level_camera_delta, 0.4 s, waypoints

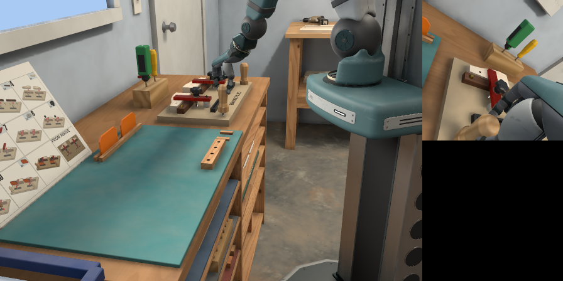R 26 367 1294, -2 100 1, -69 -2 72, 17, tips 15 24 124, 15 68 125, 6 45 63. Base. Camera 1284, -1 39 92, 100 3 0

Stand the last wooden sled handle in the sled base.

R499503500500499501485t501516496i502484496m500500500 B500500500
